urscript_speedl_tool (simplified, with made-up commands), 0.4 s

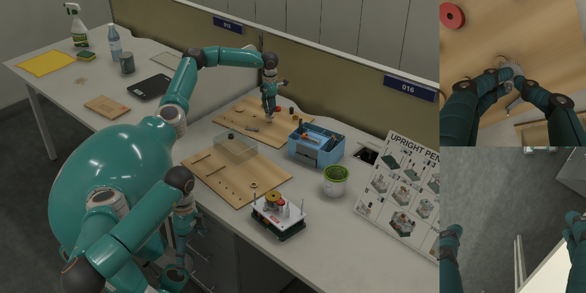R -146 970 874, 0 100 0, 28 0 96, 126, tips 0 -75 146, 12 74 147, -12 74 147. L 134 1115 1753, 0 100 1, 30 1 -95, 0, tips 0 9 146, 12 -7 147, -12 -9 147. Base. Camera 1196, -4 59 81, 100 7 0

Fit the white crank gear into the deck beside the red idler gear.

right: speedl(in_tool([0.000, 0.000, 0.000, 0.00, 0.00, 0.00]), a=5)
right: rq_move(0)
right: set_thumb([0.000, 0.000, 0.000])
right: set_index([0.000, 0.000, 0.000])
right: set_middle([0.000, 0.000, 0.000])
left: speedl(in_tool([-0.060, 0.202, -0.076, 0.01, 0.01, 0.49]), a=5)
left: rq_move(255)
left: set_thumb([0.000, 0.000, 0.000])
left: set_index([0.000, 0.000, 0.000])
left: set_middle([0.000, 0.000, 0.000])
set_base([0.000, 0.000, 0.000])
